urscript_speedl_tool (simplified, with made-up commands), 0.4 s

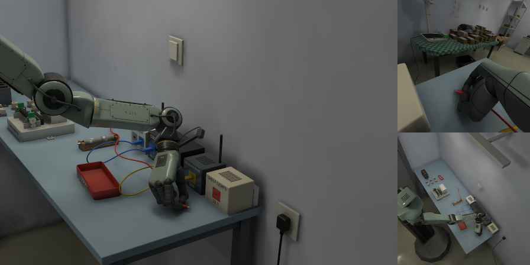R -23 743 1324, 36 91 -19, -41 -3 -91, 0, tips 22 43 128, 25 66 131, 8 54 77, -14 51 69. Base. Camera 747, 1 36 93, 100 -4 0

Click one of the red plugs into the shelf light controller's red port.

speedl(in_tool([0.025, 0.003, -0.057, 0.00, 0.00, 0.00]), a=5)
rq_move(255)
set_thumb([-0.006, -0.028, 0.023])
set_index([-0.008, 0.025, 0.025])
set_middle([0.000, 0.004, -0.005])
set_ring([0.000, 0.001, -0.006])
set_base([0.000, 0.000, 0.000])
